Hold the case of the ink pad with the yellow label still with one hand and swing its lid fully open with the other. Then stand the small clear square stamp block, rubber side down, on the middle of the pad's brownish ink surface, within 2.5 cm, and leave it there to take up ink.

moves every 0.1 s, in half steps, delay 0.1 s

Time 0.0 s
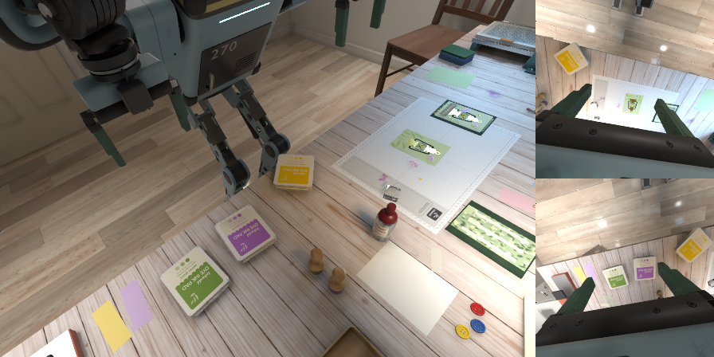C548 R447573340501600499575500566110e377520375 L543566413499600501576500565110e575523482

hold
R496508500500502496500 L499502498499504503500
R489520501500504491500 L499504494495510507500
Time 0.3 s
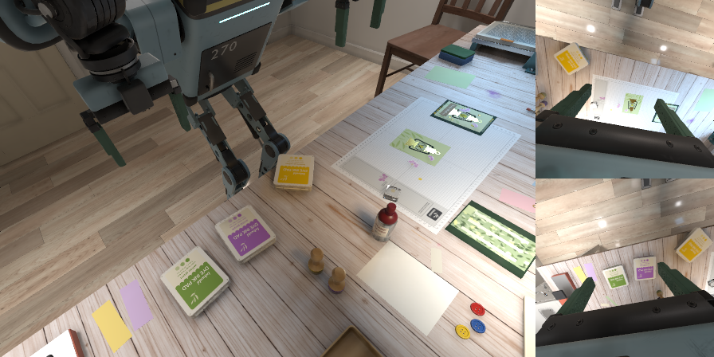C548 R447573340502600499576499565110e376521375 L543566413499600500576501565110e575523482

R481534503497508486500 L500506488491516512500
R475542505497512481500 L500512484486524517500
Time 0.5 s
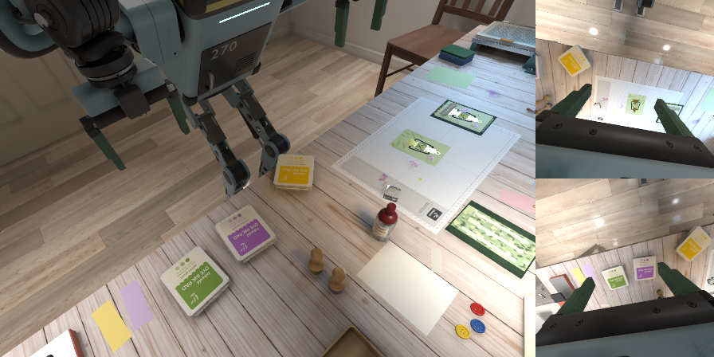C548 R445575340505600499577497564110e374522375 L543567412496600498579505562110e576524482

R473548506499514478500 L500520479478528519500
R476552506499514478500 L499526478471530518500
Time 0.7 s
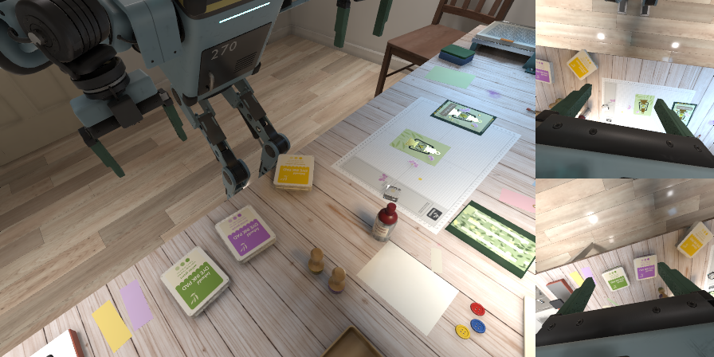C548 R442580341512599497579492560110e368530376 L543568410489599493584513553110e578527483

R480552509499512478500 L498532476463528516500
R483550511501512477500 L496534477458526514500
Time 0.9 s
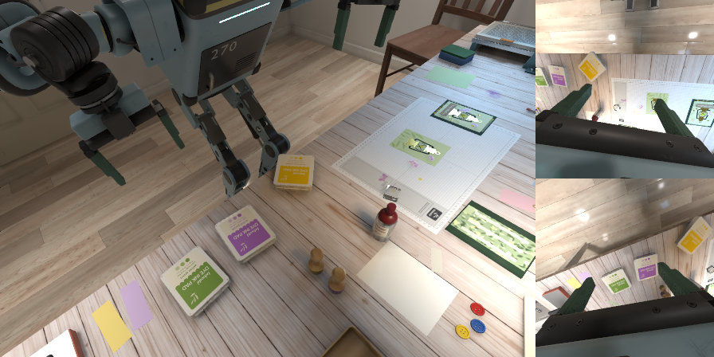C548 R439587341523597496582483555110e358550377 L543572407479596480588527538110e583535488

R489554513504514475500e486678519 L497538479455524509500
R493558516505518472500e497666536 L497540479451522507500e533556551
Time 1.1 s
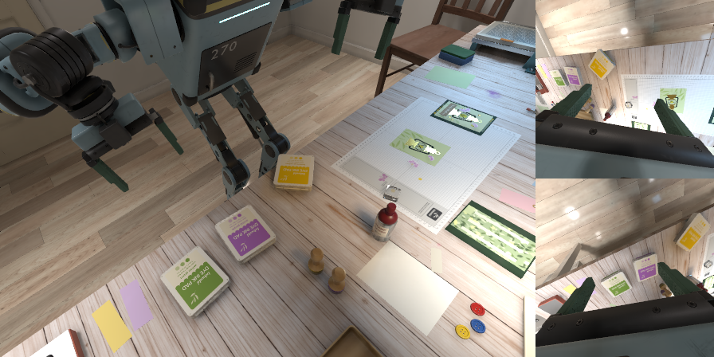C548 R437593343532595495582475551110e357570379 L543576405473590466590536525110e587542493

R506564527511522471500 L495542482450520505500
R528568542519524469500 L493540488448518501500
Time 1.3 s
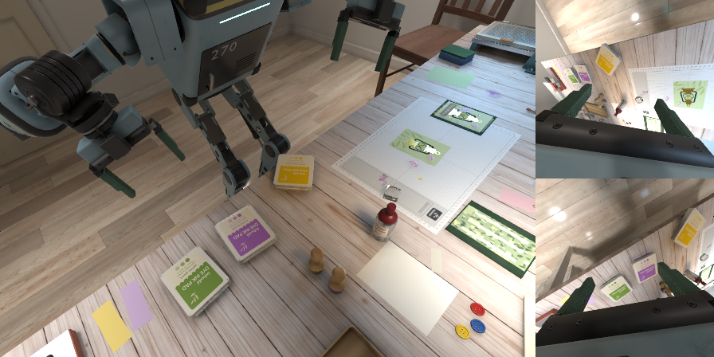C548 R437600345542591496583464543110e357585384 L542581402469582452591541511110e590548499

R559556552527522474500 L492540490447516500500
R586536555531516485500 L492538493448514497500
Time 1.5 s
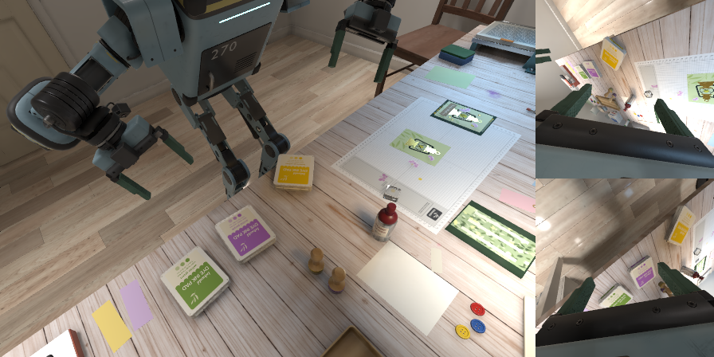C548 R440605349549587499582454534110e357591387 L542584402466574442591542501110e591551501

R589516549528510496500 L494532497452512497500
R571504538520506503500 L494526501461510496500
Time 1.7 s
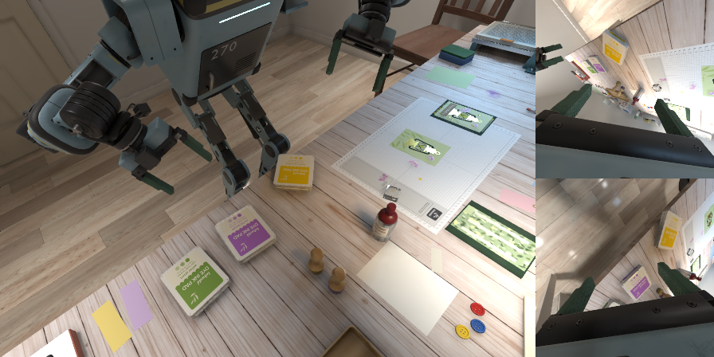C548 R452609356552585507582447523110e360591384 L541589401464560429591538486110e593561510

R559496532515504506500 L493522504466508496500
R554494527513502507500 L491520505469508497500
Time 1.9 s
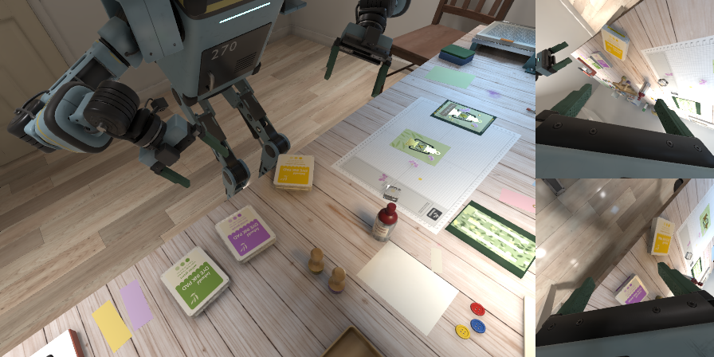C548 R457609359551585510583448519110e361588381 L540590401463554424591536480110e593564512

R554494523511502508500 L492520507470506496500
R556494522510502510500 L493518508472504495500
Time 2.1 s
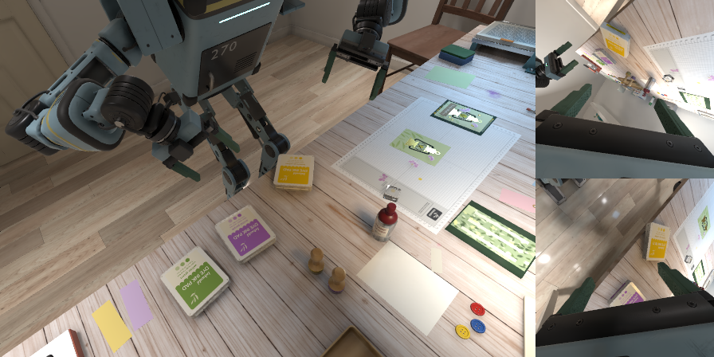C548 R465608362549586515585449515110e369587374 L539593402461543418591530473110e593570517

R559492524510502510500 L490516510470506496500
R575488532511504517500 L491518516465506494500
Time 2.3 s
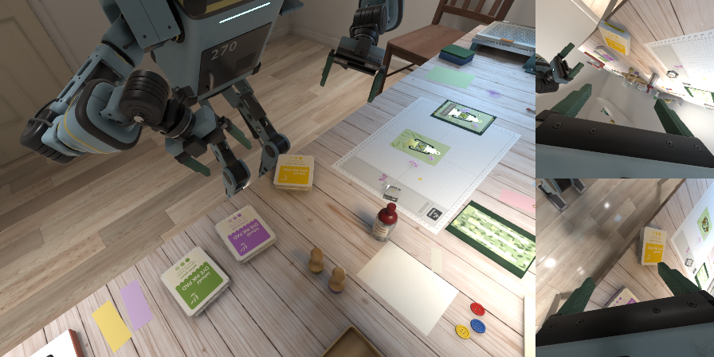C548 R469607364546587517587452513110e373589372 L538594403461537416591527469110e593572518

R592488538510506522500 L486520524461506492500
R602488544508506527500e658506458 L483518535458506491500
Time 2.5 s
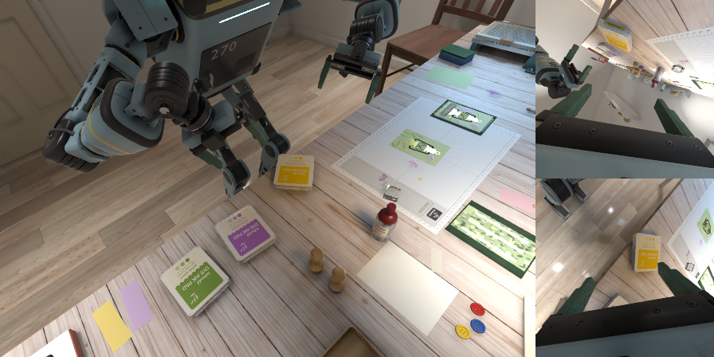C548 R478606368540589520590457510110e385593368 L537596405460526412591520464110e592577522

R603492546506510531500e648470462 L480514543458504491500
R592502543499514535500e632440466 L482508546466502492500
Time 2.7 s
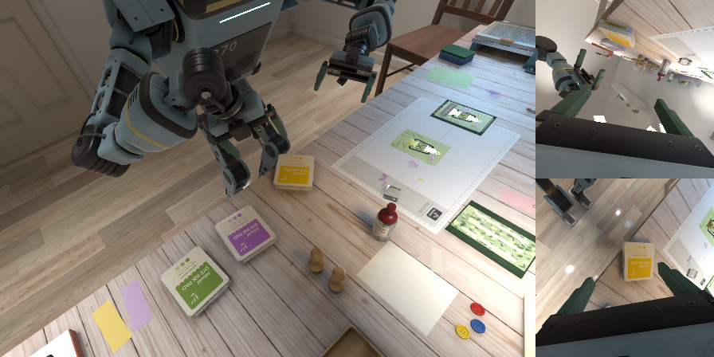C548 R492605374528593523595470505110e410592361 L534598410458511410591508459110e587590531

R580514541490520535500e617430476 L487506542474500494500
R560530533480524534500e599436489 L491502525485498497500
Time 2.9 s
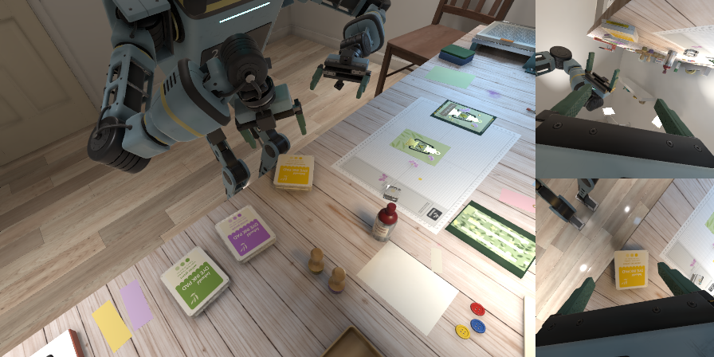C548 R499606378519596520598480501110e417588359 L533598414458504409591503459110e585593534

R540544526474526531500e579448498 L496500509
R519556517478522522500e550462500 L497500499498500501500
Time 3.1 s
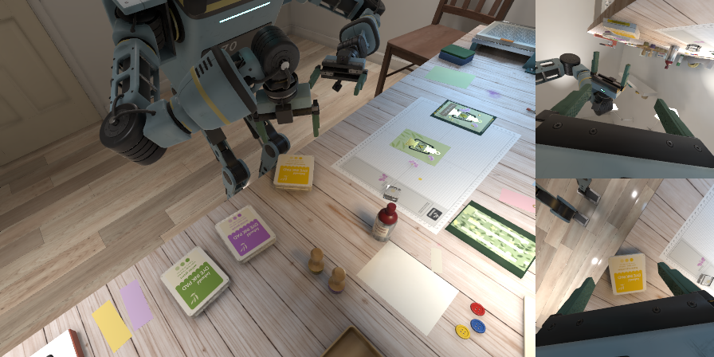C548 R505610381508599511599493493110e428581358 L533599416459501409591500459110e583597538

R506564510484514513500e523484501
R500558504491506505500e506508503
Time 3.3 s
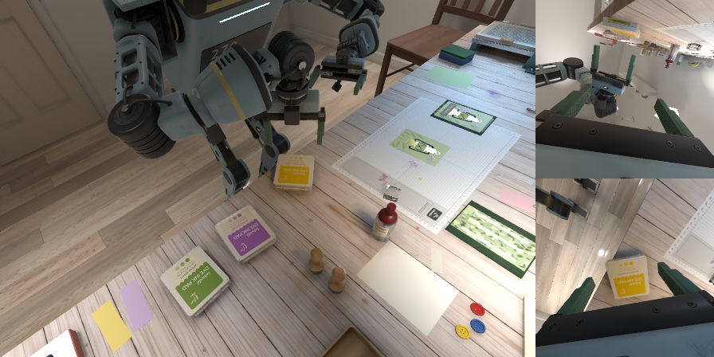C548 R507618383500600501599500485110e435577358 L533599416459500409591500459110e582598538

R498546501e497516504
R498528501 L500500500
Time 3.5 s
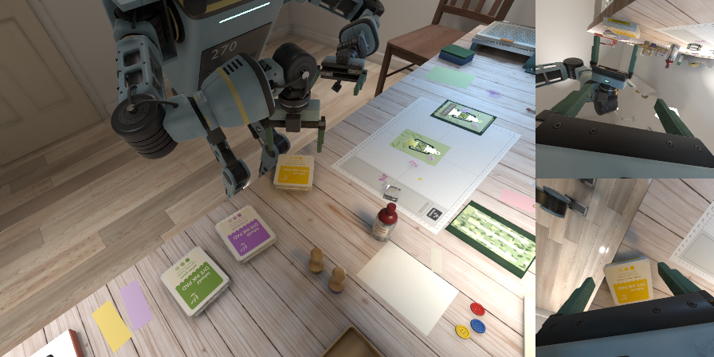C548 R507623384500600500599500484110e435578359 L532599416459500409591500459110e582598538

R500510500
hold
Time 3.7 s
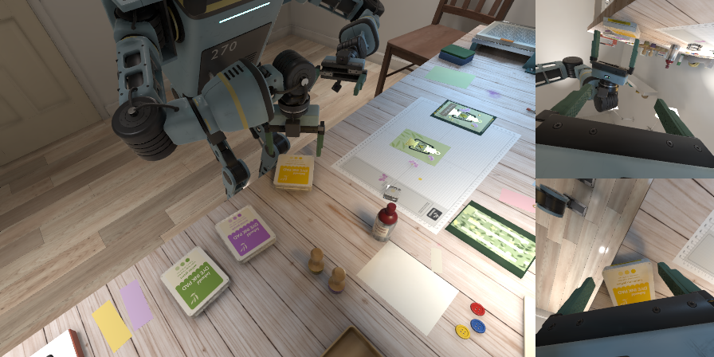C548 R507624383500600500599500484110e435579359 L532599416459500409591500459110e582598538

hold
R503510498500502500500
R505520497
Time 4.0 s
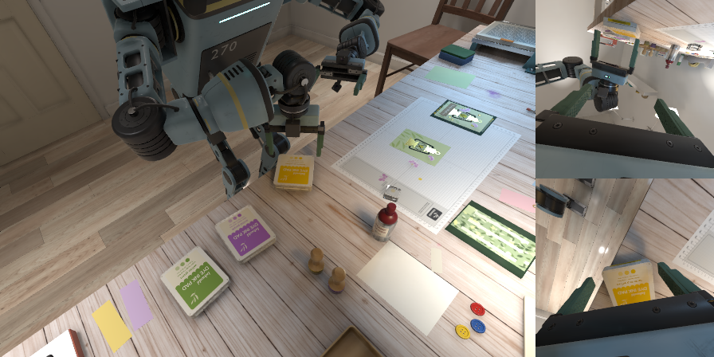C548 R507624383500600500599500484110e435579359 L532599416459500409591500459110e582598538

R505524497500502500500
R503522498
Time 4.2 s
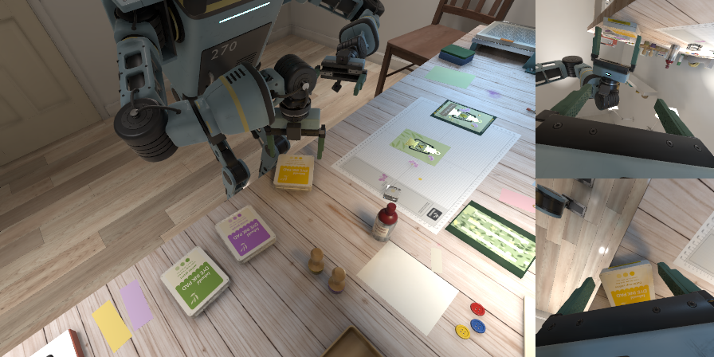C548 R508628383500600500599500483110e435581359 L532599416459500409591500459110e582598538

R500514500
hold
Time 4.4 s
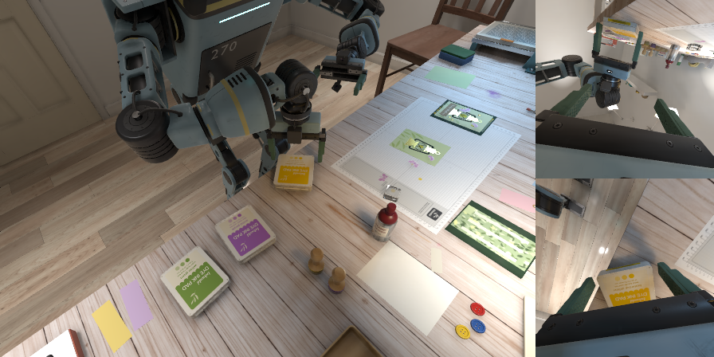C548 R508629383500600500598500483110e435581360 L532599416459500409591500459110e582598538

R500500500
R500500500500500500472
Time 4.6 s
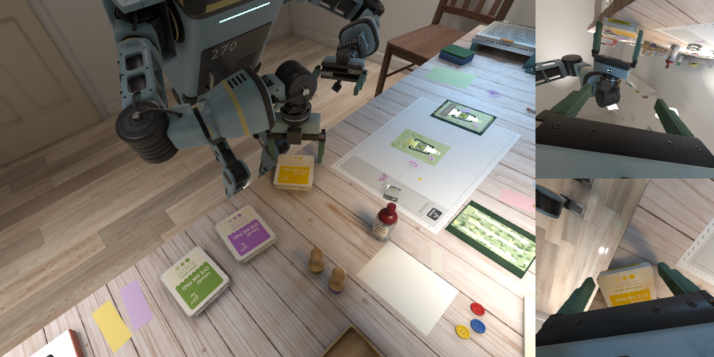C548 R508630383500600500599500483110e435581360 L532599416459500409591500459110e582598538

hold
hold
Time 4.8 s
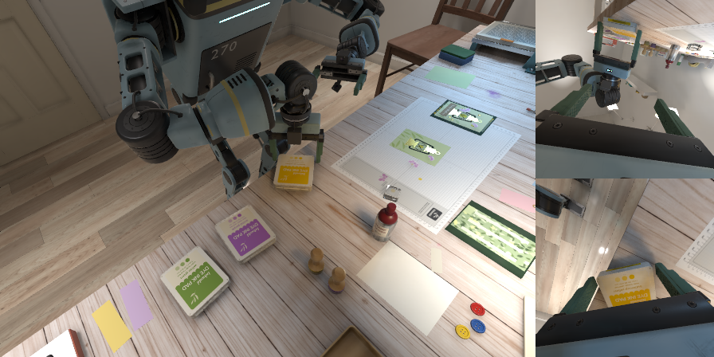C548 R508630383500600500599500483095e435581360 L532599416459500409591500459110e582598538

hold
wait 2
R500478500
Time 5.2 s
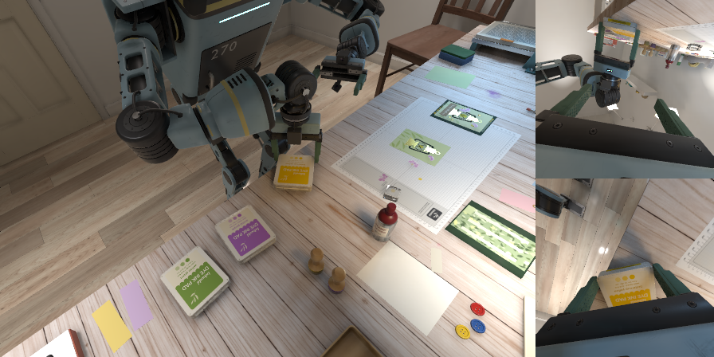C548 R508630383500600500599500483093e435581360 L532599416459500409591500459110e582598538

R503454501
R510428510500504500500
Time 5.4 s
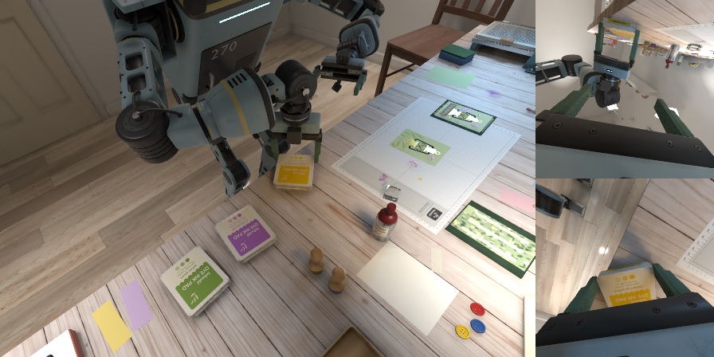C548 R508627383500600500599500483093e435580359 L533599416459500409591500459110e582598538

R520412523500508500500e535442497
R540412547500512500500e557418503
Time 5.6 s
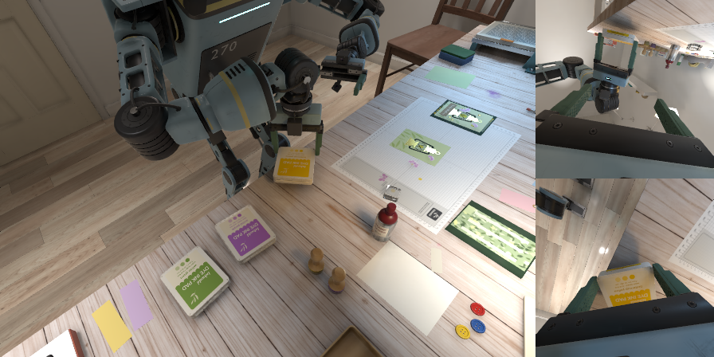C548 R509618385500600500598500481093e439574359 L532599416459500409591500459110e582598538

R559422566500520500500e581414519
R568430577498522501500e592432534
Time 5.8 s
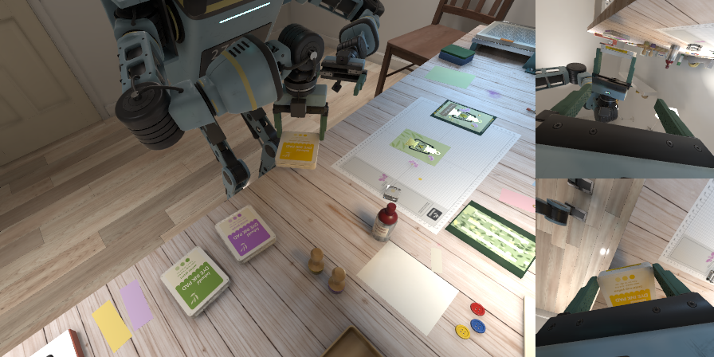C548 R512611388500600500597500478093e442569359 L532599416459500409591500459110e582598538

R569436579498522501500e587430541
R558446568499520498500e571438541
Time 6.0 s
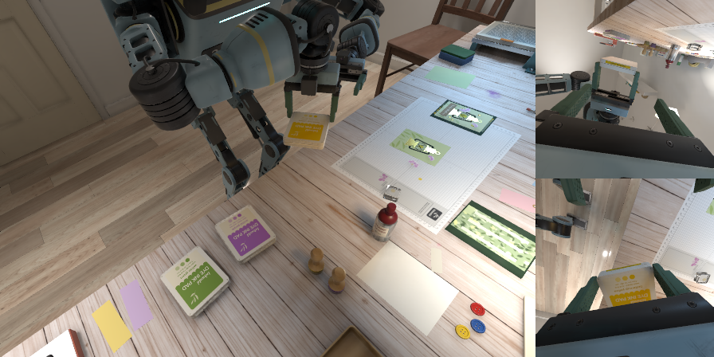C548 R520603397500600500595500469093e452562363 L533599416459500409591500459110e582598538

R545458553499516498500
R525476529
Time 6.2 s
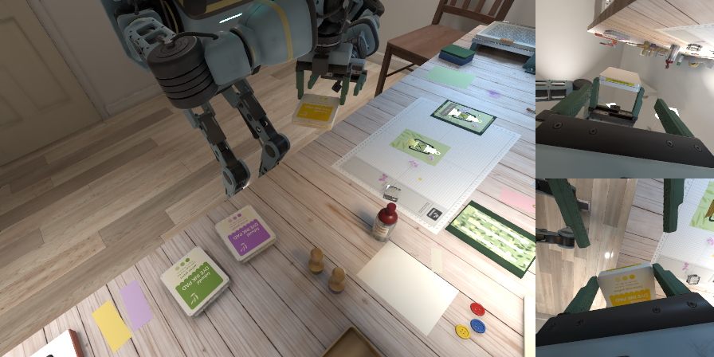C548 R527596406500600500592500461093e463553369 L533599416459500409591500459110e582598538

R509492509500504500500
hold
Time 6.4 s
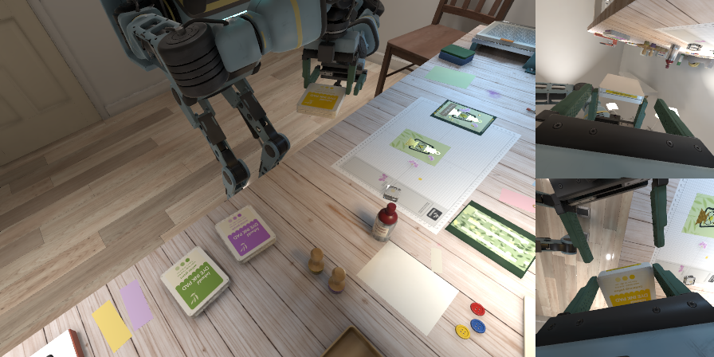C548 R530594409500600500591500459093e464552371 L533599416459500409591500459110e582598538

R499500498
L497500499
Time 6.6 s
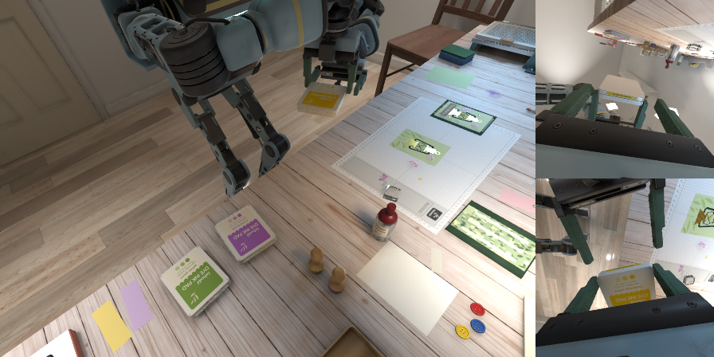C548 R530594408500600500591500458093e464552370 L532599416459500409591500459110e582598538

L490498485
L479498466500502500500
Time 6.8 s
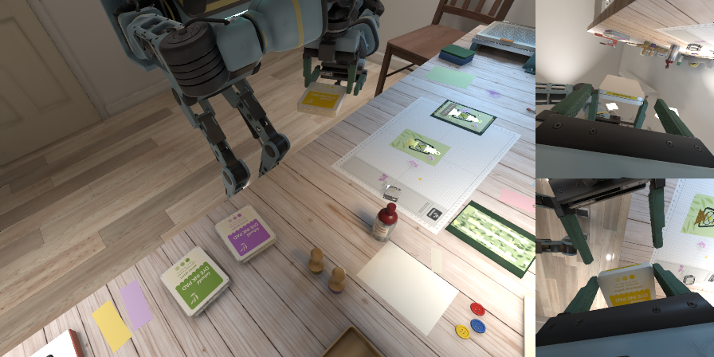C548 R530594409500600500591500458093e464552370 L532599416459500409591500459110e582598538

L470498446
L466500434
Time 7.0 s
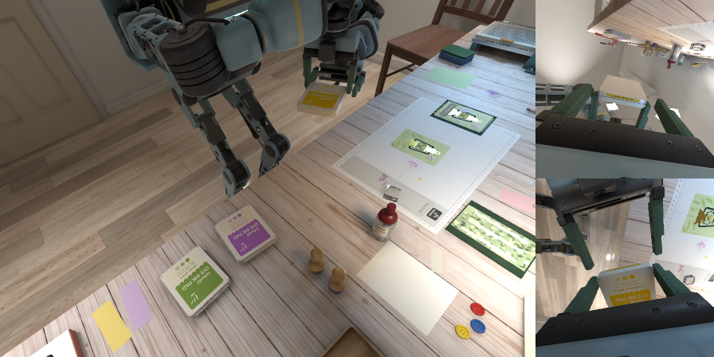C548 R529594408500600500591500458093e464552370 L530598412459500409591500459110e582600534

L468500438
L476500449
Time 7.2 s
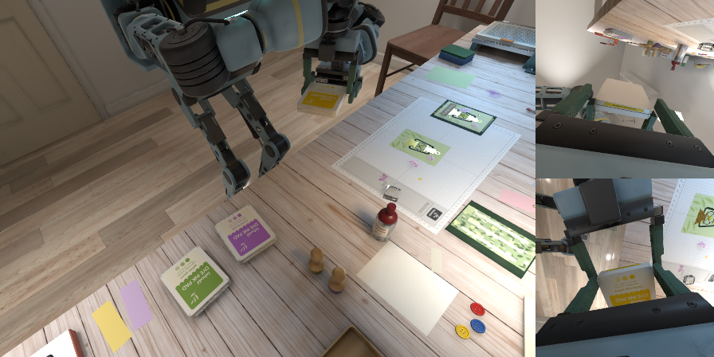C548 R529594408500600500591500458093e464552370 L527599405458500409591500458110e580604526

L486500471
hold
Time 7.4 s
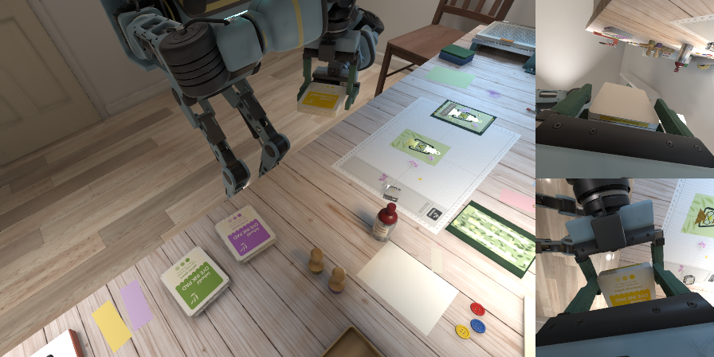C548 R529594408500600500591500458093e464552370 L524598399458500409591500458110e579607519

hold
hold
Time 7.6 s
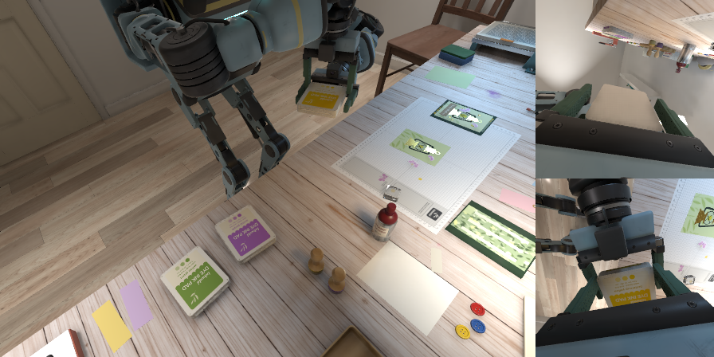C548 R529594408500600500591500458093e464552370 L523599398458500409591500458110e578607517

L500500500500500500472
hold
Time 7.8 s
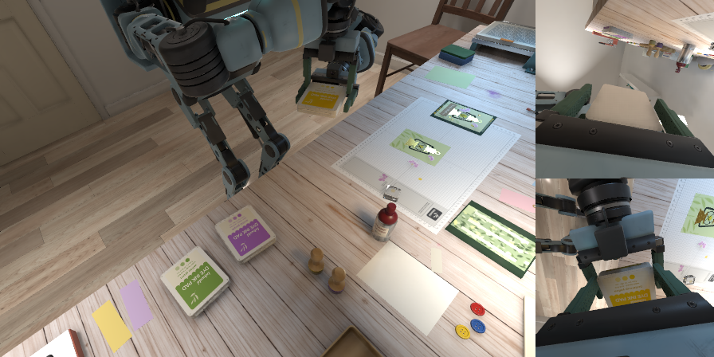C548 R529594408500600500591500458093e464552370 L523599398458500409591500458110e578607518

hold
hold
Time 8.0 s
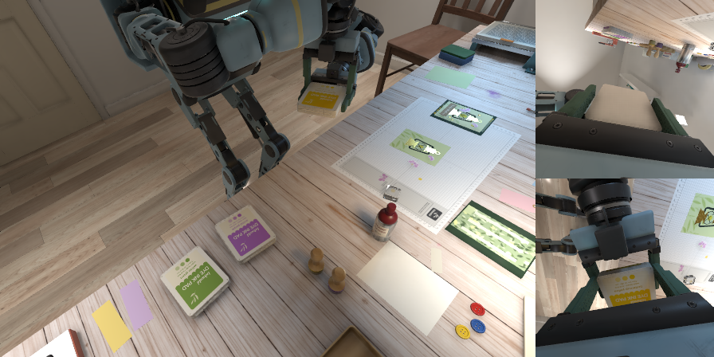C548 R529594409500600500591500458093e464553370 L523599398458500409591500458094e578607518

hold
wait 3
R502494499505498497500
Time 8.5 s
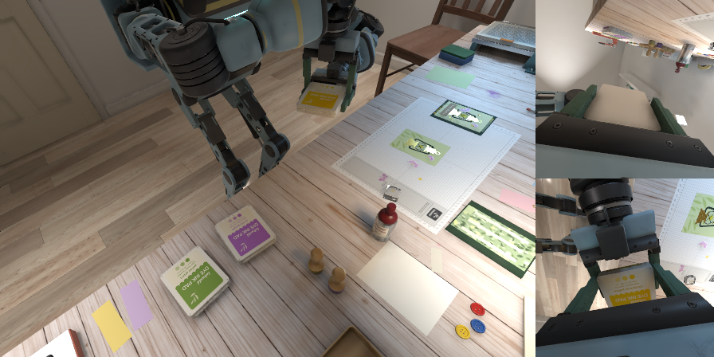C548 R529594409500600500591500458093e464553370 L523599398458500409591500458094e578607518

R502488499512498493500
R501480497519500489500
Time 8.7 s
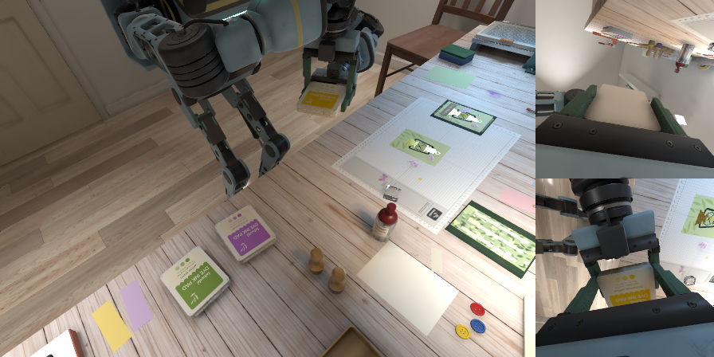C548 R529593408501600504591500459093e463553369 L524599398459501409591500459094e578607517

R498474497523500487500
R498468492519500489500
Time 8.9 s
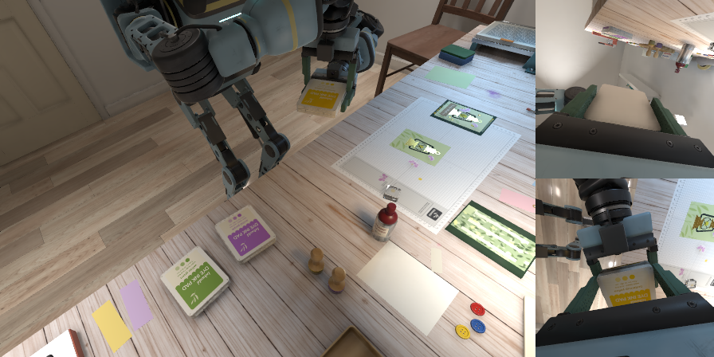C548 R529591408506599513591500458093e460555367 L523598398458500409591500458094e578607517

R495460487512498493509
R491448475505500497500
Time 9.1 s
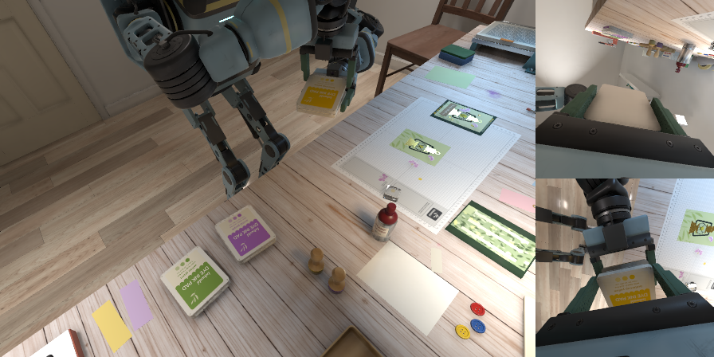C548 R529587407508598518591500459094e457555366 L523599398458500409591501459094e578607517

R484440463
R478442448
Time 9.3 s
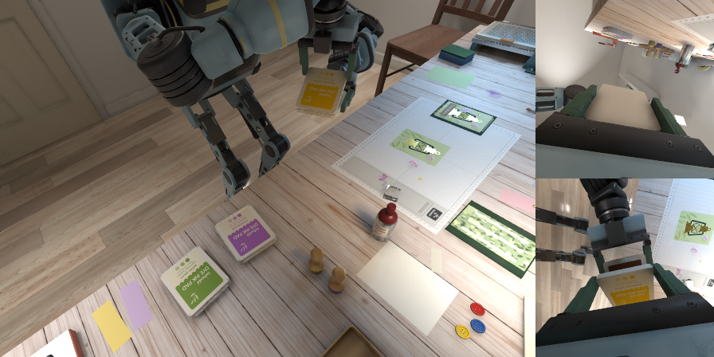C548 R527582404509598519591500458094e456553365 L523599398459500409591501459094e578608517

R473450439e462458485
R470462430e450454484
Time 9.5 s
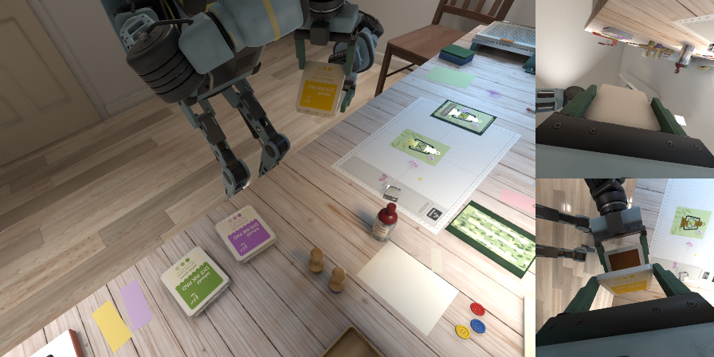C548 R525576399508598519591500458094e454551364 L523599398459501409591501459094e578608517

R466474427
R467492424
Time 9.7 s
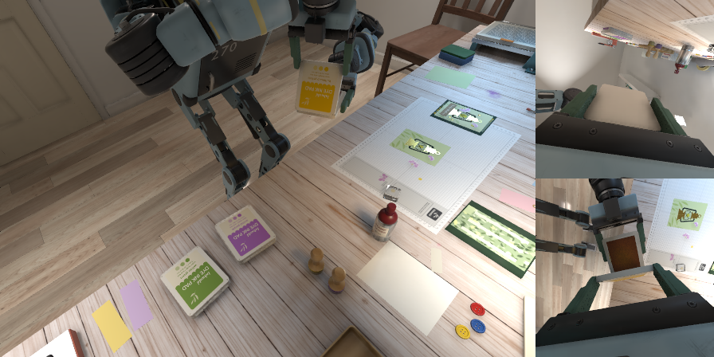C548 R521572389509598519591500458094e446545361 L523599398459501409591501459094e578608517

R466508423
R466526427
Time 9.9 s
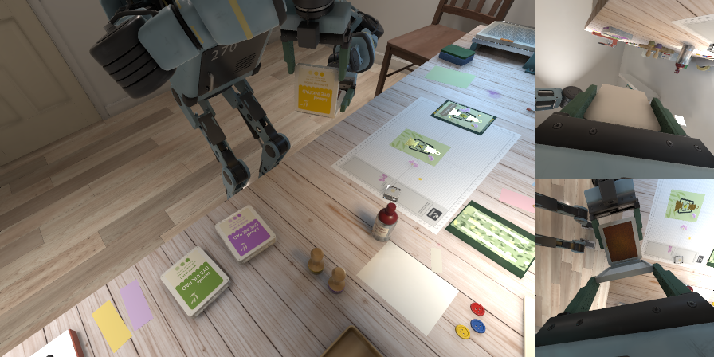C548 R518572383509598519591500459094e444545360 L523599398459501409591501459094e578608517

R470538434501500502500
R475552443
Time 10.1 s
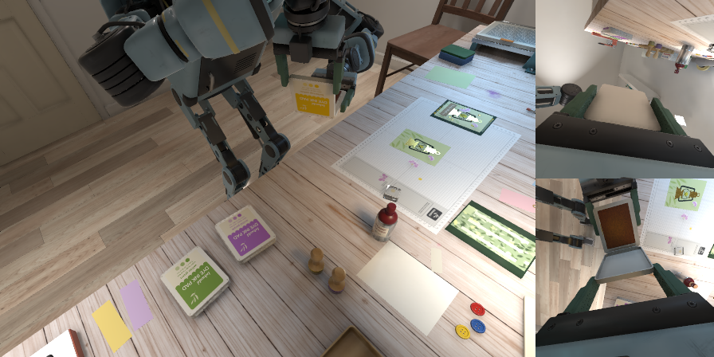C548 R514575375509598519591500458094e439547358 L523599398459501409591501459094e578608517

R479562450
R484574463e470534491
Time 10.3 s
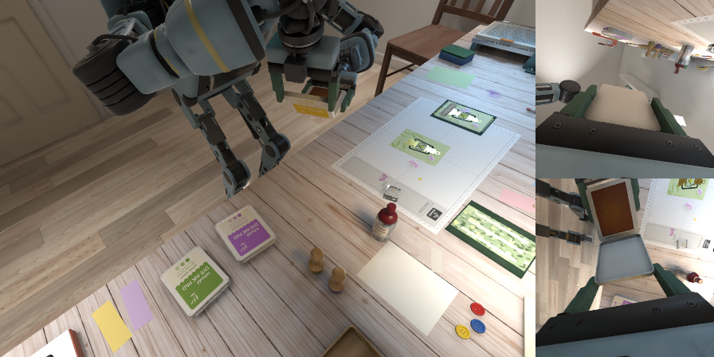C548 R511580369508598519591500459094e435551357 L524599398459501409591501459094e579608518

R488580475500500500500e471534493
R495570487
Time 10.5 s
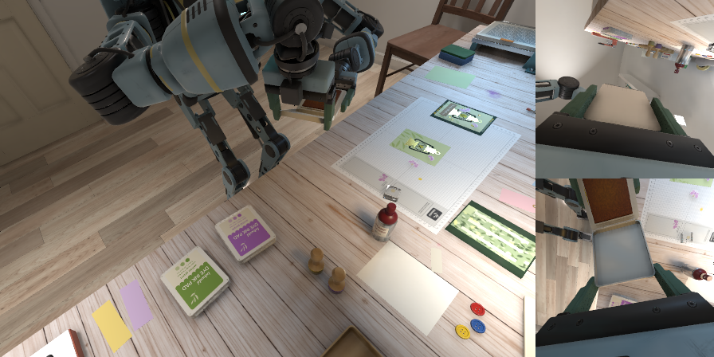C548 R510588365509598519591500458094e432554356 L524599398459501409591501459094e578608518

R498556497 L497500499
R503528501
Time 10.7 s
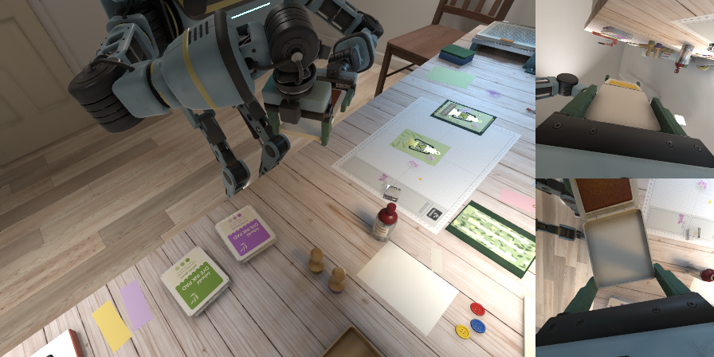C548 R509595364509598519591500458094e430558355 L524599398459500409591501459094e578608518

L498500501499502498500
R501500502
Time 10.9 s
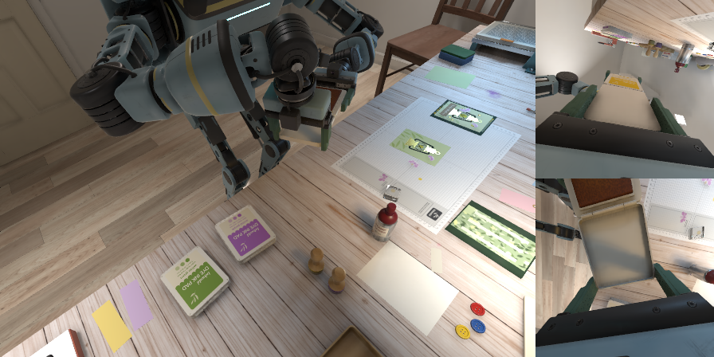C548 R509598364509598519591500459094e429560355 L524598398459500409591500459094e578608518

R501500502
R501500502500500500516 L497500499
hold
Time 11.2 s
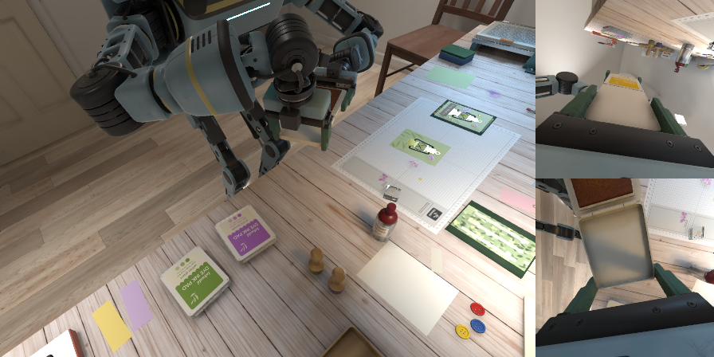C548 R509598364509598519591500458094e429560355 L524598398459500409591500459094e578608518

R501500502
hold
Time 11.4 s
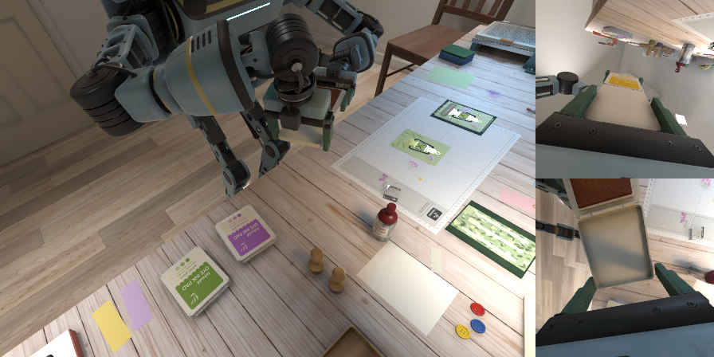C548 R509598364509598519591500459108e429560355 L523598398458500409591500458094e579608517

R502500503
R510498522495500503500
